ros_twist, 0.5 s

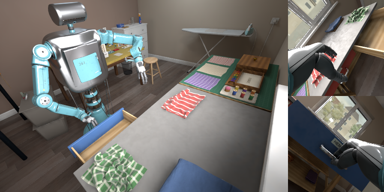R 378 -199 677, 70 1 -71, 71 0 70, 0, tips 15 39 123, 21 52 126, 2 51 124. L 501 204 949, 3 -2 -100, -90 43 -4, 81, tips 15 1 124, 21 -94 125, 4 -95 125. Base. Camera 1138 -482 1461, -55 60 -58, 77 63 -7

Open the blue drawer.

right_twist: {linear: {x: -0.025, y: 0.001, z: 0.000}, angular: {x: 0.00, y: 0.00, z: 0.00}}
right_gripper: {position: 0.000}
right_thumb: {thumb_x: 0.000, thumb_y: 0.000, thumb_z: 0.000}
right_index: {index_x: 0.000, index_y: 0.000, index_z: 0.000}
right_middle: {middle_x: 0.000, middle_y: 0.000, middle_z: 0.000}
left_twist: {linear: {x: 0.000, y: 0.000, z: 0.000}, angular: {x: 0.00, y: 0.00, z: 0.00}}
left_gripper: {position: 0.081}
left_thumb: {thumb_x: 0.000, thumb_y: 0.000, thumb_z: 0.000}
left_index: {index_x: 0.000, index_y: 0.000, index_z: 0.000}
left_middle: {middle_x: 0.000, middle_y: 0.000, middle_z: 0.000}
cmd_vel: {linear: {x: 0.000, y: 0.000}, angular: {z: 0.000}}
